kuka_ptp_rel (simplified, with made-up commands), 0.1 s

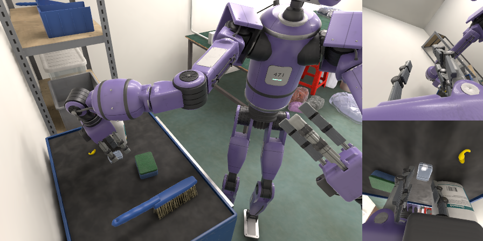R joints 93 29 113 69 85 98 141, 434 -558 46, -23 21 -95, -66 -75 -1, 53. L joints 68 32 -29 64 -12 85 -109, 566 -21 375, -41 -78 46, -87 20 -44, 62. Torso joints 525. Camera 1006 -160 680, -77 -20 -61, -25 97 0

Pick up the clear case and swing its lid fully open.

R: PTP_REL {A1 -0.19, A2 -0.01, A3 0.13, A4 -0.11, A5 0.14, A6 -0.14, A7 0.06}
